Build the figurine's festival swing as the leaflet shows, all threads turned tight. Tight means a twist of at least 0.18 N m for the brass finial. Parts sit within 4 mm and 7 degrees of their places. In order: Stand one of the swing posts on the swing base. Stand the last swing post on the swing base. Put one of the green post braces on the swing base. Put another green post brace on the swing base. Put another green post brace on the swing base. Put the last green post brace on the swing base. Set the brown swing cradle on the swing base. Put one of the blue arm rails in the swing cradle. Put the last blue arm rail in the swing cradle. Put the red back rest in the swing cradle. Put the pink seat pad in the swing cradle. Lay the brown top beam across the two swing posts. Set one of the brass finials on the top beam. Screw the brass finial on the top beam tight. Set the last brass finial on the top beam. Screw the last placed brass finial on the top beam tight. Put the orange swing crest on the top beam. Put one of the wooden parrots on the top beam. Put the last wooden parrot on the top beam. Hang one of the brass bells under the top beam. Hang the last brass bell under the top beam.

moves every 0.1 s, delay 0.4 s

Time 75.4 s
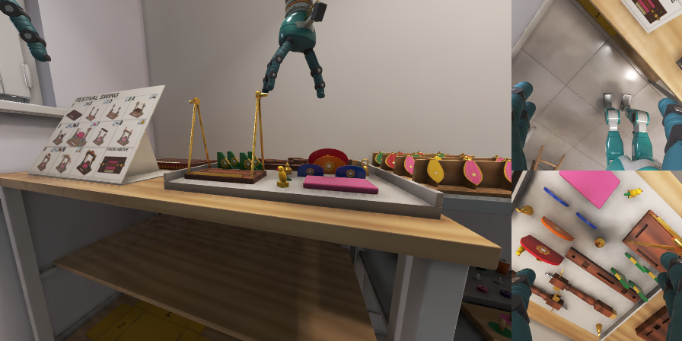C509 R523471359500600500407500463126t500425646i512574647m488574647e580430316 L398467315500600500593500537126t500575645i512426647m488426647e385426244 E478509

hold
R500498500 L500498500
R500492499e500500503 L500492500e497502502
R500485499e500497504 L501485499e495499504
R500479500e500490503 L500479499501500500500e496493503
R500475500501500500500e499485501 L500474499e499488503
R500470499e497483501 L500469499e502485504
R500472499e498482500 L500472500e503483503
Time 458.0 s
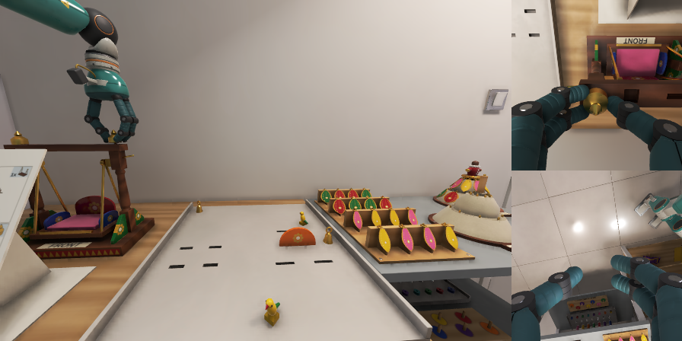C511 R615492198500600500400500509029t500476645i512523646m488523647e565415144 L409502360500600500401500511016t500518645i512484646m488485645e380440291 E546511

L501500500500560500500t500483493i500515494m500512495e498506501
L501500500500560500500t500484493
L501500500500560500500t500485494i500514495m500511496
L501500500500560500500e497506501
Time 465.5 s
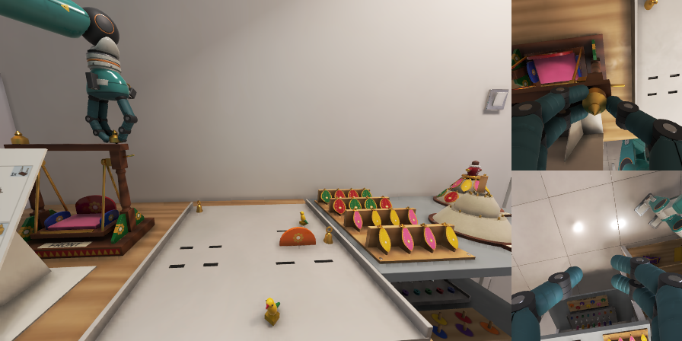C511 R615492198500600500400500509029t500476645i512523646m488523647e565415144 L410502360500600500598500478016t500517644i512484646m488484646e377447293 E546511

L500501500499523500500
hold
hold
L500500500500500500500
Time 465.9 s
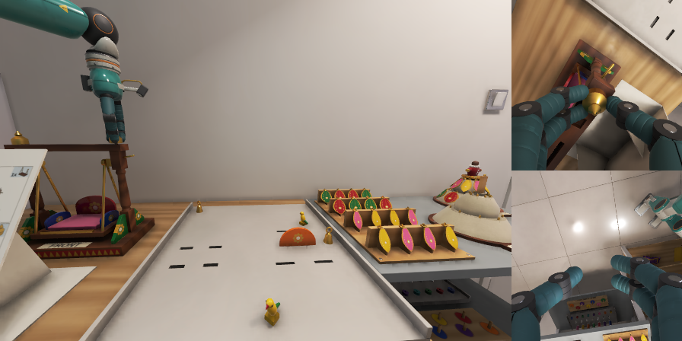C511 R615492198500600500400500509029t500476645i512523646m488523647e565415145 L410502359500600501548501412016t500517644i512484646m488484646e376449292 E546511

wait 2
Lt500491497i500507498m500507498
Lt500500501i500501500m500501500
Lt500501500i500499500m500499500
Lt500502500i500497500m500497500
Lt500503499i500496500m500496500
L500501500t500503500
Lt500502500
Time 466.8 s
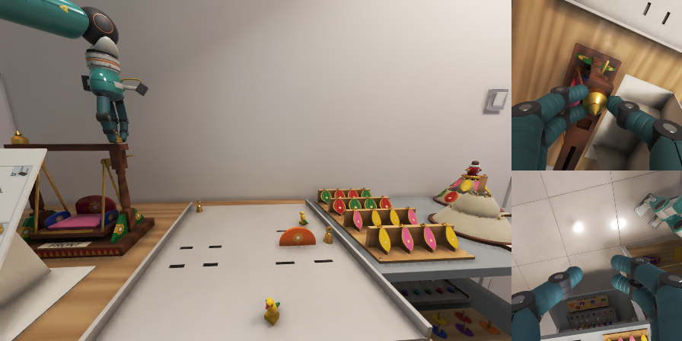C511 R615492198500600500400500509029t500476645i512523646m488523647e565415144 L410502359500600500537500407019t500519645i512483646m488483647e376450293 E546511

Lt500502500i500498500m500497500
Lt500502500i500498500
Lt500502500
L500499500500487500500
L501497500500463500500i500499500
L501497501500446500500
L501499501500441500500e501497500
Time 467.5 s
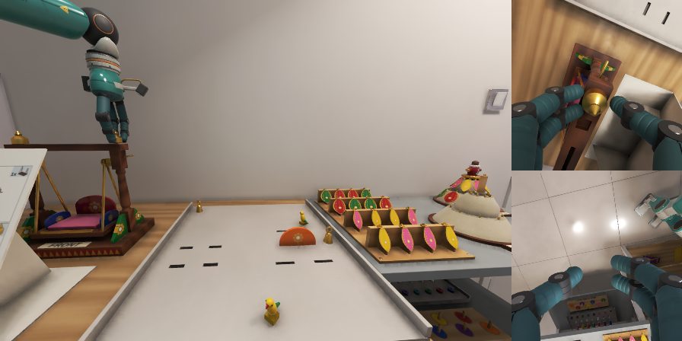C511 R615492198500600500400500509029t500476645i512523646m488523647e565415144 L410502359500600500537500407028t500523645i512478646m488478647e376450293 E546511

L501500501500440500500
L500500501501440500500
L500500501500440500500e501497500
L500500501500440500500
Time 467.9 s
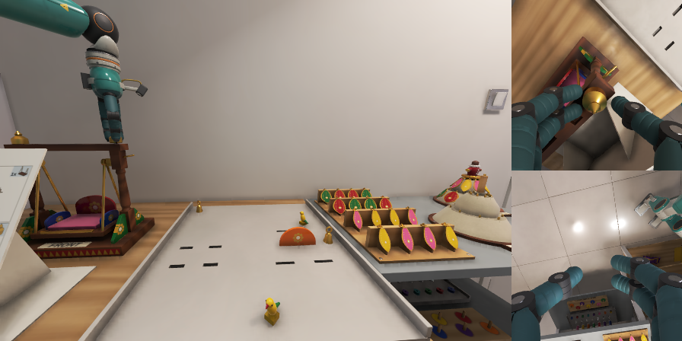C511 R615492198500600500400500509029t500476645i512523646m488523647e565415144 L410501359500600500574500433030t500524645i512477646m488477647e376449293 E546511

L500500501500440500500
L499500501500440500500e502497500
L499499501500440500500
L499500500500440500500
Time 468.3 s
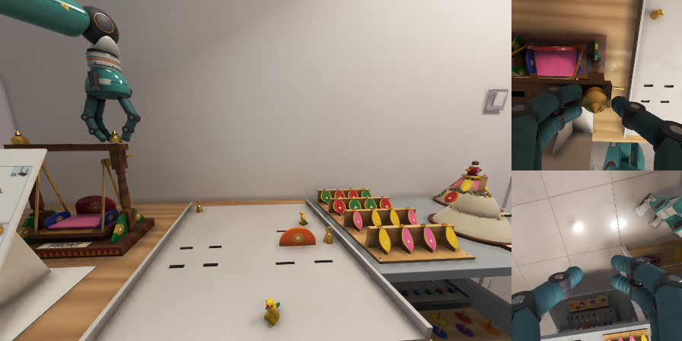C511 R615492198500600500400500509029t500476645i512523646m488523647e565415144 L410501360500600500599500515030t500524645i512477646m488477647e377447293 E546511

L499500500500440500500e501496499
L499500500500440500500
L499500500500440500500
L499500500500439500500e502495499
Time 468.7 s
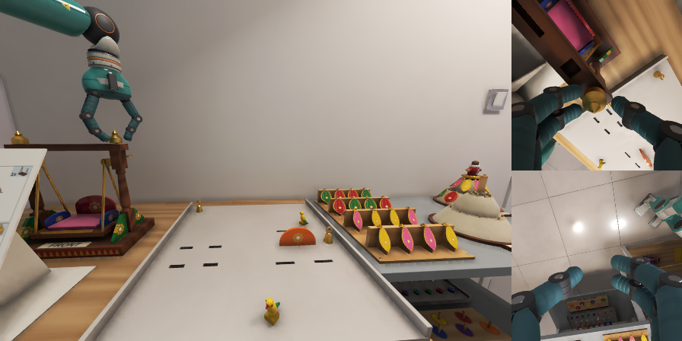C511 R615492198500600500400500509029t500476645i512523646m488523647e565415145 L410501360500600500552500586030t500524645i512477646m488477647e378446293 E546511

L499500499500439500500
L499500499500440500500
L499500499500440500500t500496500i500504500m500505500e502495499
L499502499500440500500
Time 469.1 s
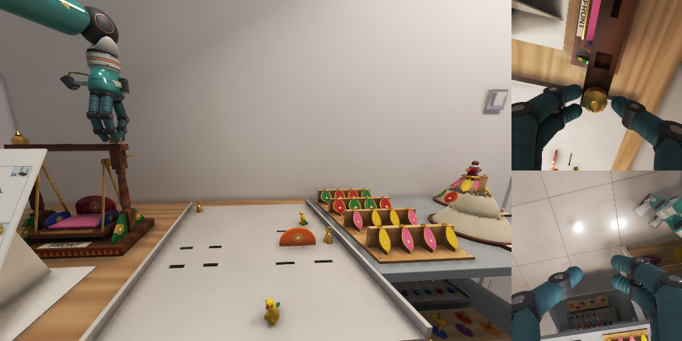C511 R615492198500600500400500509029t500476645i512523646m488523647e565415144 L410501360500600500467500594030t500524645i512477646m488477647e378443292 E546511

L500502499500453500500i500504500m500505500
L500502500500477500500t500496500i500504500m500505500
L500501500500507500500i500504500
L500501501500536500500i500502499m500503499e497506502
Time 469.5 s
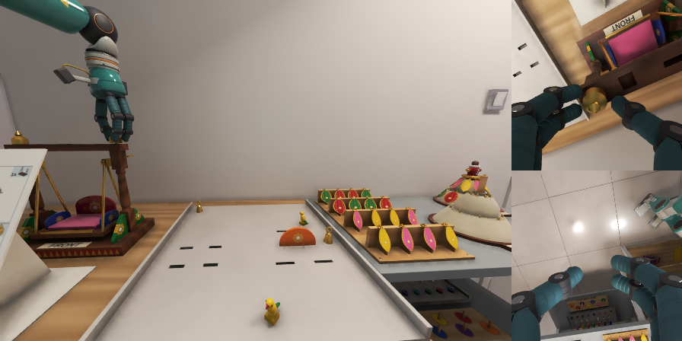C511 R615492198500600500400500509029t500476645i512523646m488523647e565415145 L409501360500600500406500533029t500523645i512477646m488478647e379441291 E546511

L500501501499553500500t500493497i500505498m500506497
L501501501499559500500t500487495i500509497m500510496
L501501501500559500500t500487494e498507502
L501500500500559500500t500487495i500510497m500510497
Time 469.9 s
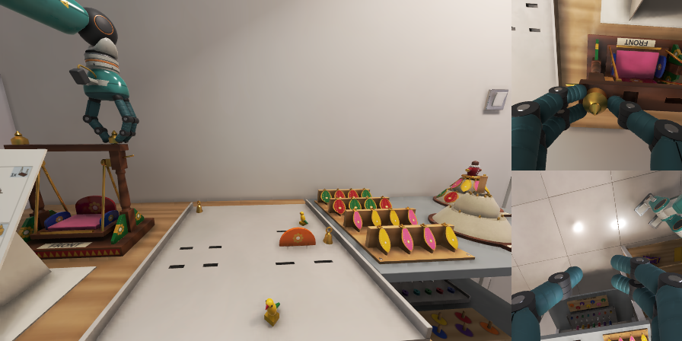C511 R615492198500600500400500509029t500476645i512523646m488523647e565415144 L409502360500600500400500498020t500519645i512482647m488483647e380440291 E546511

L501500500500560500500t500487495
L501500500500560500500t500486494i500511496m500511496
L501500500500560500500e497507502
L501500500500559500500t500487495i500510497
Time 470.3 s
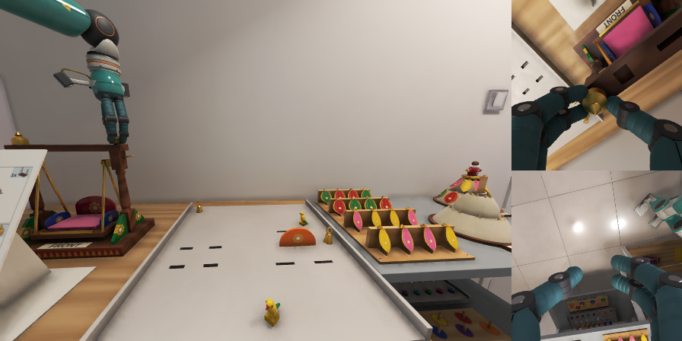C511 R615492198500600500400500508029t500476645i512523646m488523647e565415144 L409503360500600500430500572017t500518644i512483646m488484646e379443292 E546511

L501500500500559500500
L501500500500560500500
L501500499500560500500e498506501
L501500499500559499500t500486494i500511496
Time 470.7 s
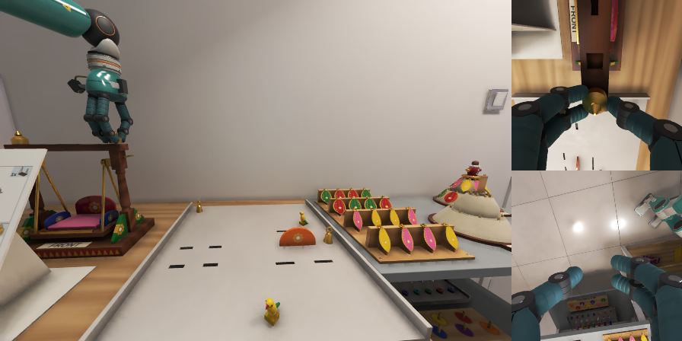C511 R614492198500600500400500509029t500476645i512523646m488523647e565415144 L410502360500600500510500599017t500518644i512483646m488484646e378445292 E546511

L501500499500559499500t500487495i500510497m500510497
L501500499500560500500t500486494i500511496m500511496e498505500
L501500499500560500500t500487495i500510496
L501500499500560500500
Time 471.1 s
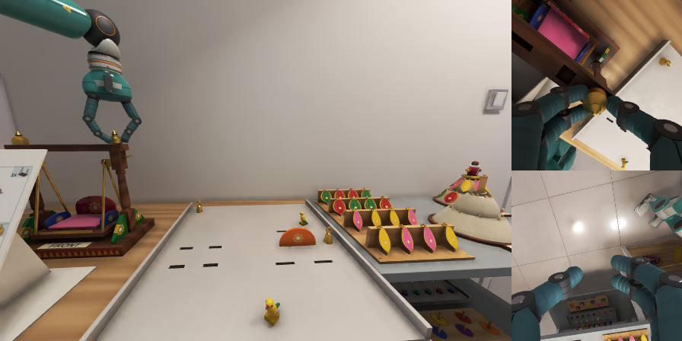C511 R615492198500600500400500509029t500476645i512523646m488523647e565415145 L410502360499600500583500556017t500518644i512483646m488484646e377447293 E546511

L500500499500559500500t500485494i500512496m500512496
L500500499499559500500t500483493i500514495m500514495e498506501
L500500500499547499500t500481492i500515495m500516494
L501500500500524499500
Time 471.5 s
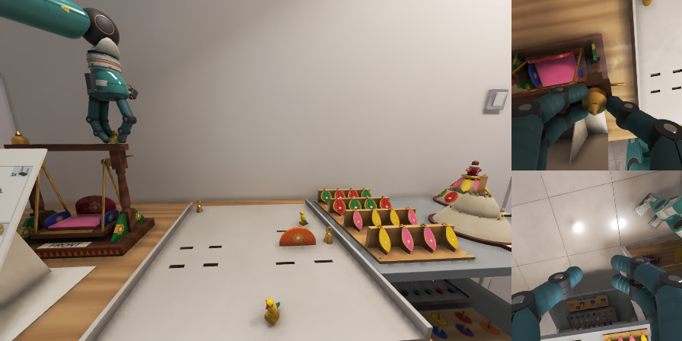C511 R615492198500600500400500509029t500476645i512523646m488523647e565415145 L410502360500600500596500473017t500517644i512483646m488484646e376448293 E546511

L501500500t500482492
Lm500515494
hold
Lt500491497i500507498m500508498
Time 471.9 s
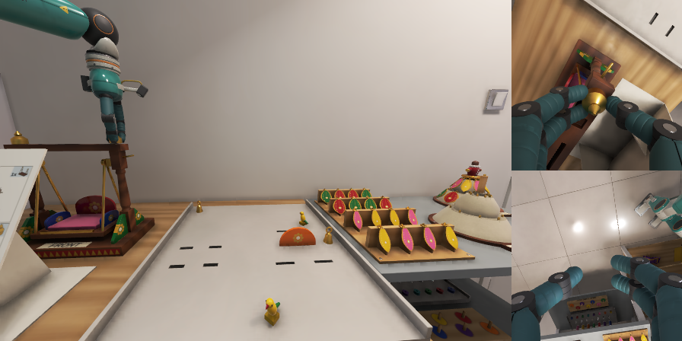C511 R615492198500600500400500509029t500476645i512523646m488523647e565415144 L410502359500600500547500412016t500517644i512483646m488484646e376450293 E546511

Lt500500501i500501500m500501500
Lt500501500i500499500m500499500
Lt500502500i500497500m500497500
Lt500503499i500496499m500496499
L500501500t500504500i500496500
Lt500502500i500498500m500497500
Lt500501500
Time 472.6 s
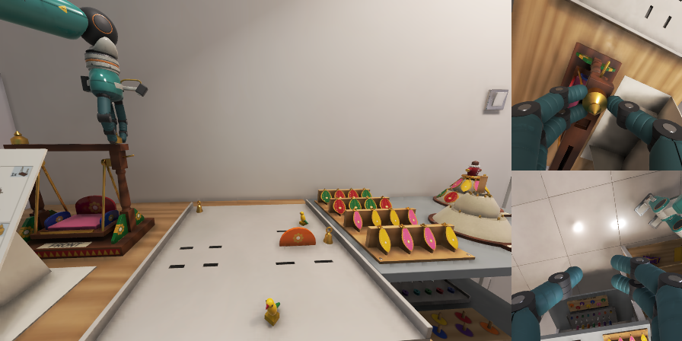C511 R615492198500600500400500509029t500476645i512523646m488523647e565415145 L410502359500600500541500409019t500518645i512482646m488483647e376450293 E546511

L500499500500487500500t500501500i500499500m500498500
L500497501500464500500t500502500m500498500
L500497501500448500500e502497501
L501498501500442500500
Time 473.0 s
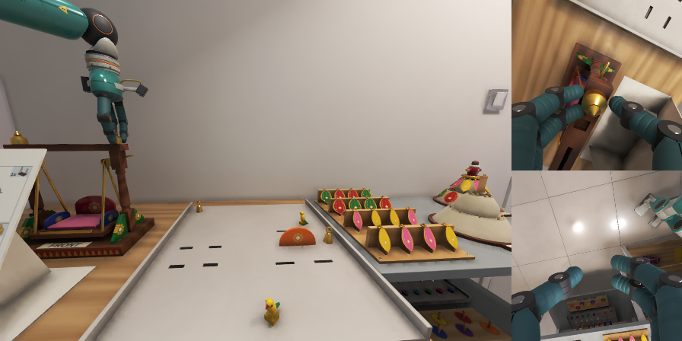C511 R615492198500600500400500509029t500476645i512523646m488523647e565415144 L410503359500600500542500409026t500522645i512478646m488479646e376450293 E546511

L501500501500441500500t500501500i500499500
L500500501500441500500e501497501
L500500501500441500500
L500500501500441500500
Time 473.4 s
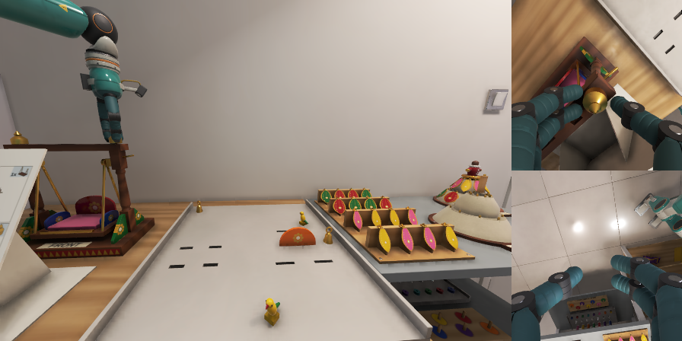C511 R615492198500600500400500509029t500476645i512523646m488523647e565415144 L410502359500600500577500436029t500523645i512477646m488477646e376449293 E546511

L500501501500442500500e502497501
L500500501500442500500
L499499500500441500500
L498499500500441500500
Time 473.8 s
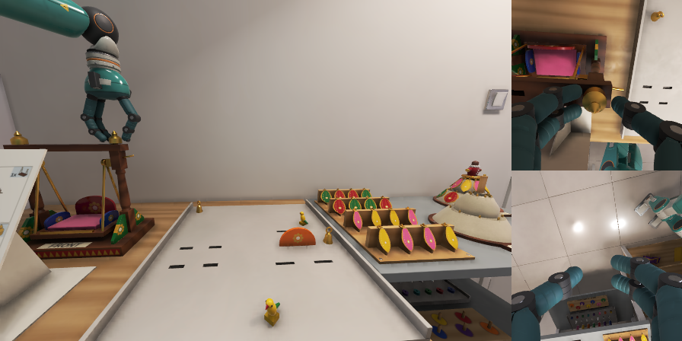C511 R614492198500600500400500509029t500476645i512523646m488523647e565415144 L410502360500600501599500517030t500524645i512477646m488477646e377448293 E546511

L499500500500441500500e501497500
L499500500500441500500
L499500500500441500500
L499500500500441500500e502496499
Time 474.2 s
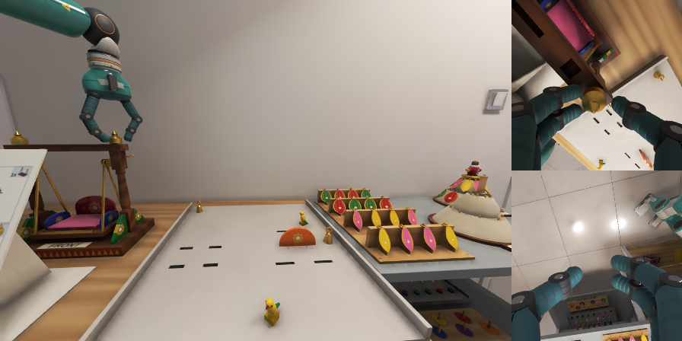C511 R615492198500600500400500509029t500476645i512523646m488523647e565415144 L410502360500600500551500586031t500524645i512477646m488477646e377446292 E546511

L499500500500442500500
L499500499500442500500
L499500499500441500500t500496500i500504500m500504500e502495498
L500502499500441500500
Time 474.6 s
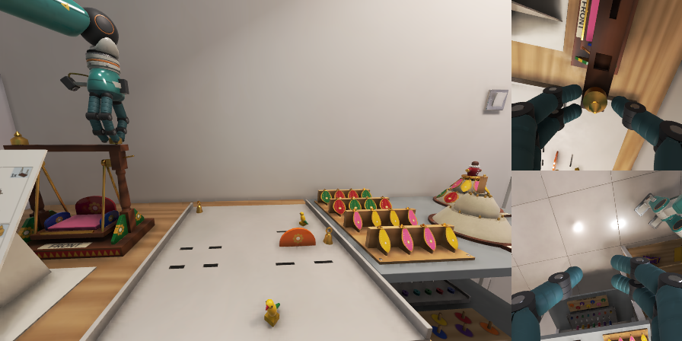C511 R615492198500600500400500509029t500476645i512523646m488523647e565415145 L409502360500600500468500595031t500524645i512477646m488477646e378444292 E546511

L500503499500454500500m500504500
L500502500500477500500t500496500i500504500m500504500
L500501500500507500500i500504500m500504500
L500501501500536500500t500496500i500504500m500504500
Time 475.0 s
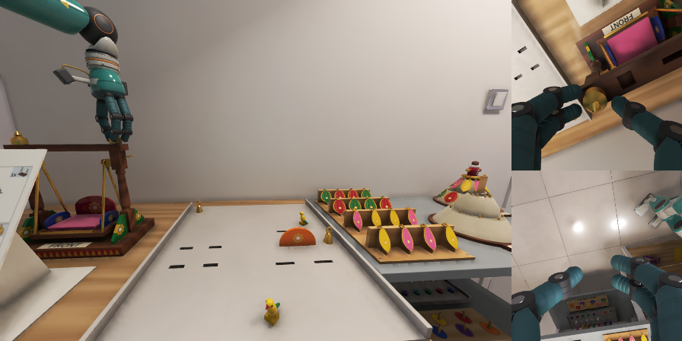C511 R615492198500600500400500508029t500476645i512523646m488523647e565415144 L409502360500600500407500537029t500524645i512477646m488477646e379441291 E546511

L500500501500553500500t500494498i500504499m500504499e496508502
L501500501500559500500t500487494i500510496m500509496
L501501501500560500500t500481491i500515494m500514494
L501500500500559500500t500482492m500513495
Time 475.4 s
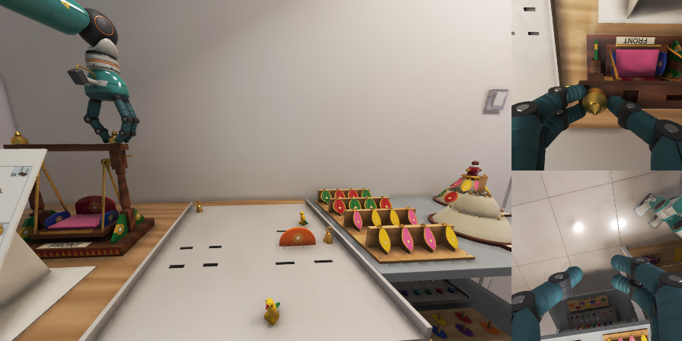C511 R615492198500600500400500509029t500476645i512523646m488523647e565415144 L409502360500600500400500503020t500519645i512482646m488482646e380440291 E546511

L501500500500559500500t500481492i500515494m500514495e498507502
L501500500500560500500
L501500500500560500500
L501500500500559500500e498505502
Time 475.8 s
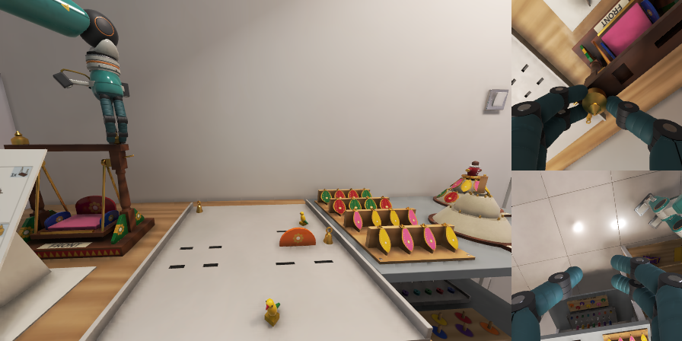C511 R615492198500600500400500509029t500476645i512523646m488523647e565415144 L409503360500600500434500575016t500517644i512483646m488484646e379443292 E546511

L501500500500559500500
L501500500500560500500
L501500499500560500500e498505501
L500500499500559500500
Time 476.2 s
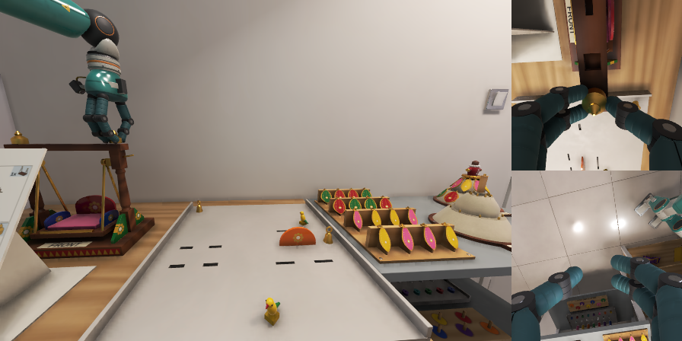C511 R615492198500600500400500509029t500476645i512523646m488523647e565415144 L410502360500600500515500599016t500517644i512483646m488484646e378445292 E546511

L500500499500559500500
L500500499500560500500e498505500
L500500499500560500500
L500500499500559500500
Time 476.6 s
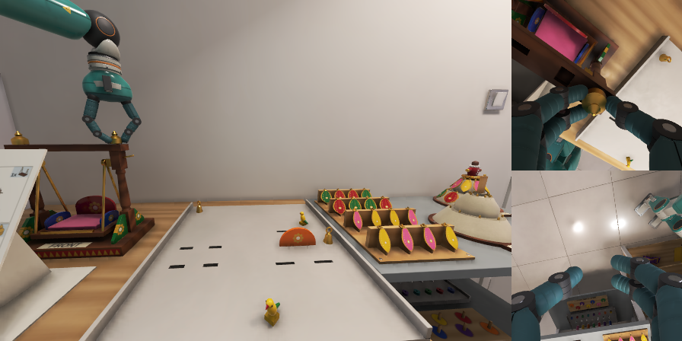C511 R615492198500600500400500509029t500476645i512523646m488523647e565415145 L410503360500600500586500552016t500516644i512483646m488484646e377447293 E546511

L500500499500559500500e498505500
L500500499500560499500
L500500500500547499500
L500500500500523500500
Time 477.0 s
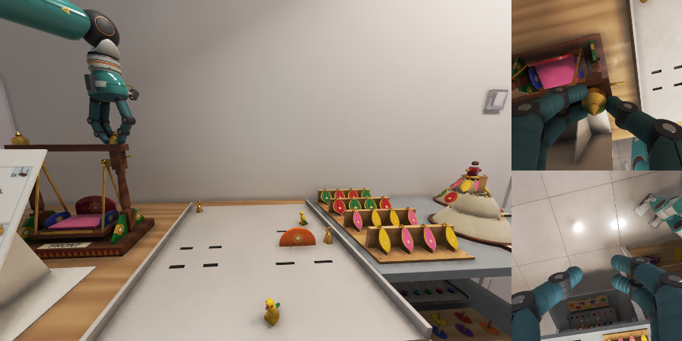C511 R615492198500600500400500509029t500476645i512523646m488523647e565415145 L410503360500600500595500468016t500516644i512483646m488484646e376449293 E546511

hold
L501500500500501500500
hold
hold
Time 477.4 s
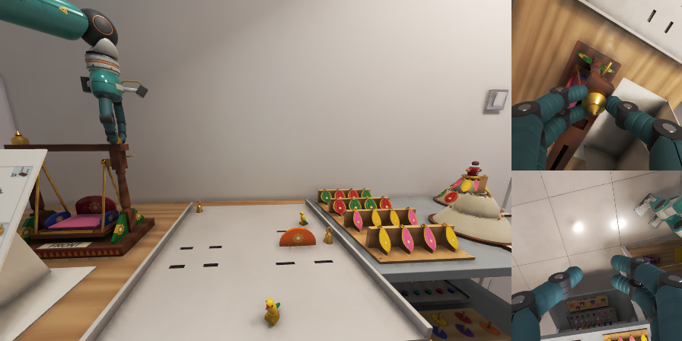C511 R615492198500600500400500509029t500476645i512523646m488523647e565415144 L410503359500600500543500409016t500516644i512483646m488484646e376450293 E546511

Lt500491497i500508498m500508498
L500499500500496500500t500499500i500501500m500501500
L501498501500475500500t500501500i500499500m500499500
L501497501500453500500t500502500i500497500m500497500e501499501
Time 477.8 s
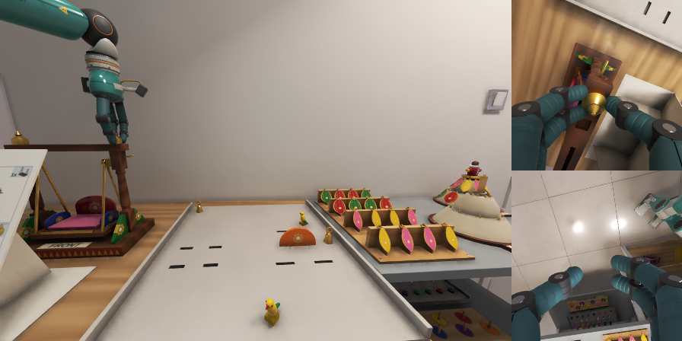C511 R615492198500600500400500509029t500476645i512523646m488523647e565415144 L410503359500600500537500407016t500516644i512483646m488484646e376450293 E546511

L501497501500442500500t500503499i500496499m500497499
L500498501500440500500t500503499m500498499
L500500501500440500500i500498500e501496500
L500500500500440500500t500502500m500498500
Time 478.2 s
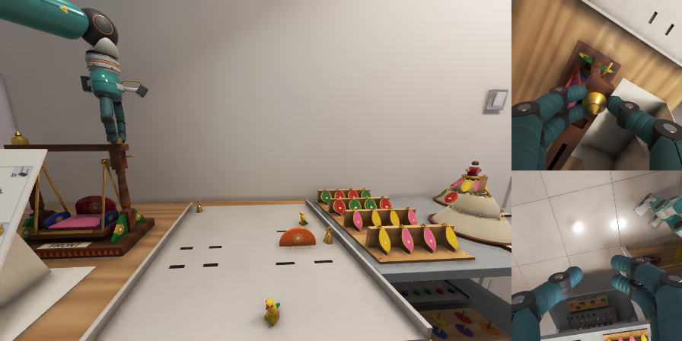C511 R615492198500600500400500509029t500476645i512523646m488523647e565415144 L410502359500600500558500419020t500519645i512482646m488482647e376450292 E546511

L500500501500440500500t500502501i500499501m500498501
L500500501500440500500t500502501i500499501m500498501e502497500
L500500501500440500500t500502501
L499500501500440500500i500499500m500499500
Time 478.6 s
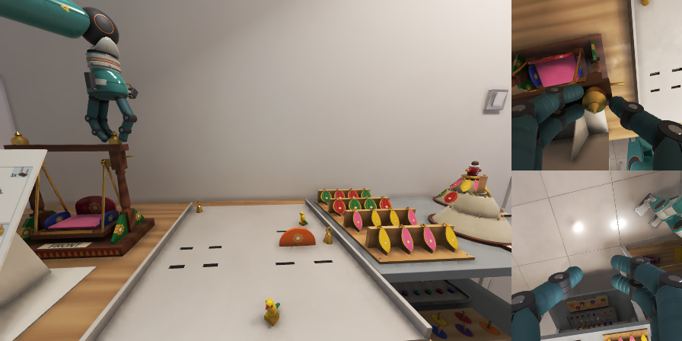C511 R614492198500600500400500509029t500476645i512523646m488523647e565415144 L410502360500600500600500493026t500522644i512478646m488479646e376449293 E546511

L498500500500440500500e501496499
L499500500500440500500
L499500500500440500500
L499500500500439501500e502496499
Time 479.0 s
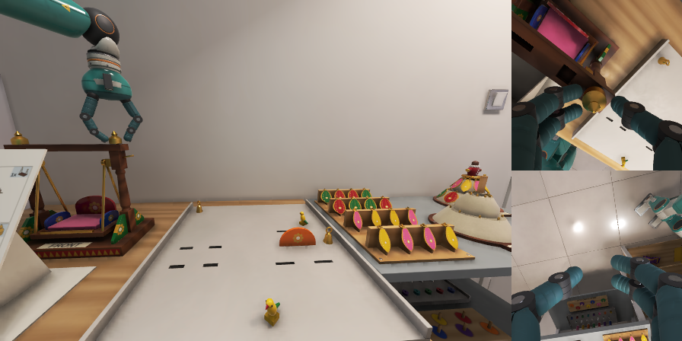C511 R615492198500600500400500509029t500476645i512523646m488523647e565415145 L410502360500600500569500572030t500524645i512477647m488477647e377447293 E546511

L499500500500439501500
L499500500500440500500
L499500499500440500500e501495498
L499500499500440500500t500496500i500504500m500504500
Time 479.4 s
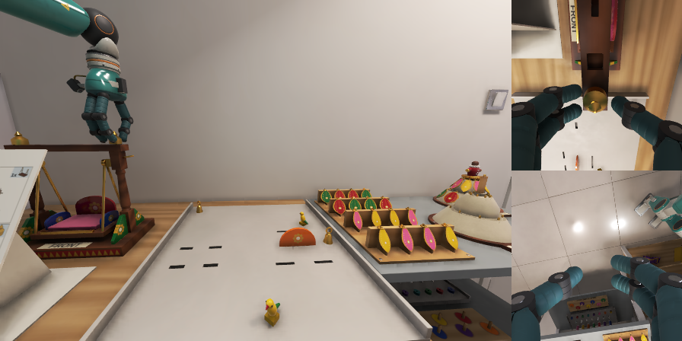C511 R615492198500600500400500509029t500476645i512523646m488523647e565415144 L409502360500600500488500599030t500524645i512476647m488477646e378444292 E546511

L500501499500440500500t500495500i500505500m500505500
L500502499500444500500t500495500i500505500e502495498
L500502500500465500500t500495500i500505500m500505500
L500501500500491500500t500498500i500502500m500501500
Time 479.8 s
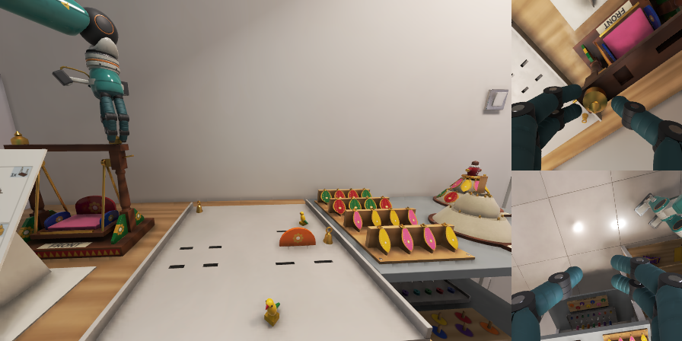C511 R614492198500600500400500509029t500476645i512523646m488523647e565415144 L409502360500600500415500553030t500524645i512477647m488477646e379442291 E546511

L500501500500522500500t500491497i500507498m500507498
L500501501500546500500t500484492i500512495m500512495
L501501501500557500500t500482491i500514494m500514494e497507502
L501500501500559500500t500482492i500514495m500514495
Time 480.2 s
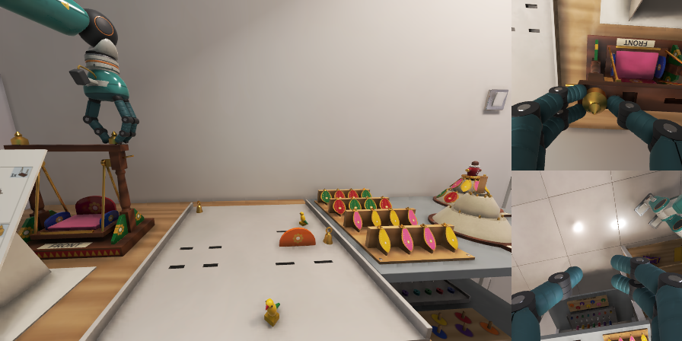C511 R615492198500600500400500509029t500476645i512523646m488523647e565415145 L409503360500600500400500493020t500519646i512482647m488482647e380440291 E546511

L501500501500560500500t500481492i500514495m500514495
L501500500500560500500i500515495m500515495e498507502
L501500500500559500500
L501500500500559500500
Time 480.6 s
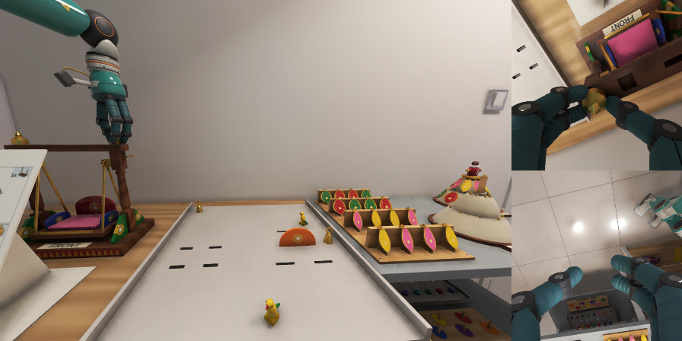C511 R615492198500600500400500509029t500476645i512523646m488523647e565415144 L409503360500600500416500555016t500517644i512484646m488484646e379442291 E546511

L501500500500559500500
L501500500500560500500e498506502
L501500499500560500500
L501500499500560500500t500482492i500513495m500514495
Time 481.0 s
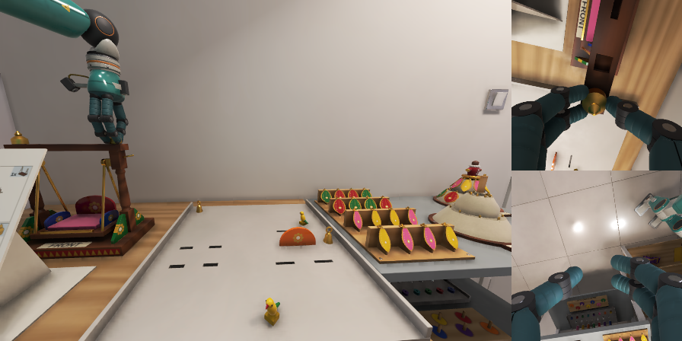C511 R615492198500600500400500509029t500476645i512523646m488523647e565415145 L409502360500600500488500599016t500517645i512484646m488484646e378444292 E546511

L501501499500559500500e498505501
L501501499500559500500
L500500499500560500500t500483493m500513495
L500500499500560500500e498505500
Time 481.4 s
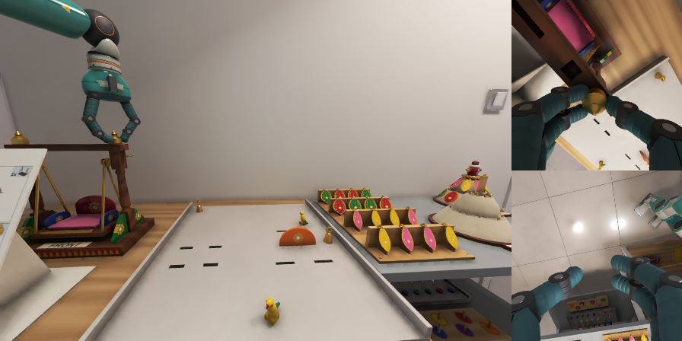C511 R615492198500600500400500509029t500476645i512523646m488523647e565415144 L410502360500600500569500573016t500517645i512484646m488484646e377446292 E546511

L500501499500559500500
L500501499500559500500
L499501499499560500500
L499501499499556500500e498506501
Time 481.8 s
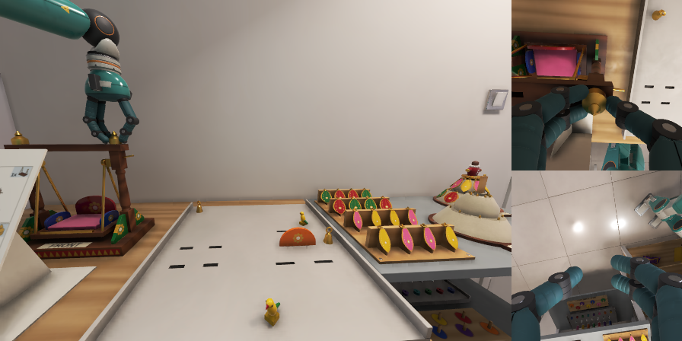C511 R615492198500600500400500509029t500476645i512523646m488523647e565415144 L410503360500600500600500494016t500517645i512484646m488484646e377448293 E546511

L500501500500535500500t500484493
L500501500500513499500
hold
hold
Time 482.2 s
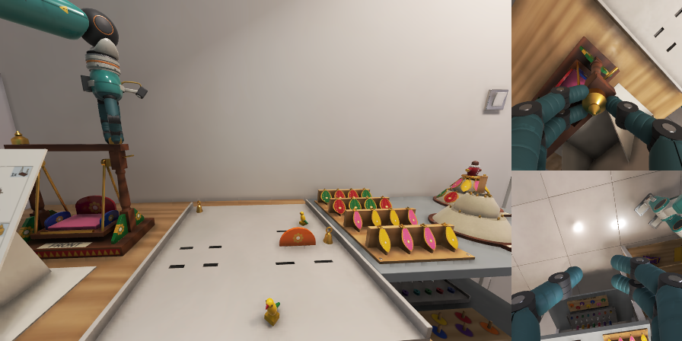C511 R615492198500600500400500509029t500476645i512523646m488523647e565415145 L410503359500600500560500420016t500517645i512484646m488484646e376449292 E546511

Lt500487495i500510497m500510497
Lt500496499i500503499m500503499
Lt500501500i500499500m500499500
Lt500502500i500498500m500498500
Lt500503500i500497500m500497500
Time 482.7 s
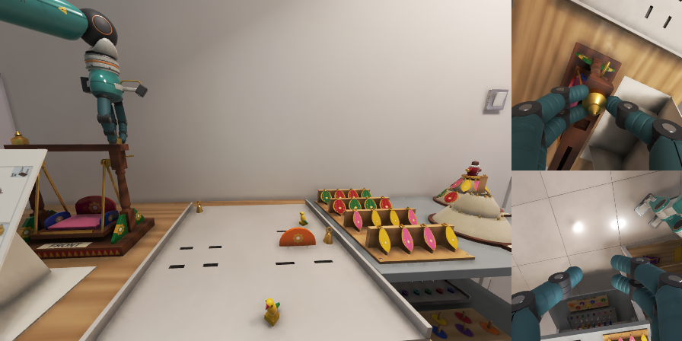C511 R615492198500600500400500509029t500476645i512523646m488523647e565415145 L410503359500600500542500409018t500517645i512483646m488483646e375451293 E546511

Lt500504500i500496500m500496500
L500500501
hold
Lt500501500
Lt500501500i500499500m500499500
L500500500500496500500t500502500i500499500
L500498500500476501500i500499500m500499500
